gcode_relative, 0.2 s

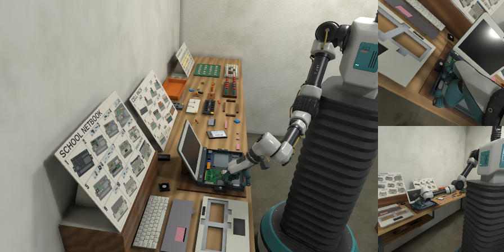R 576 -258 23, 0 6 -100, 52 -85 -5, 22, tips 17 21 107, 17 71 108, 7 45 63, -10 42 56, -22 42 50. Base. Camera 1413 114 810, -70 -52 -50, -61 79 3

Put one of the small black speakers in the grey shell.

G91 G1 X5.5 Y-9.4 Z2.4 A-0.7 B0.9 C-1.0 S23.4
M100 (index) 0.0 0.9 0.0
M100 (ring) 0.2 0.4 1.1
M100 (little) -0.4 0.0 1.1
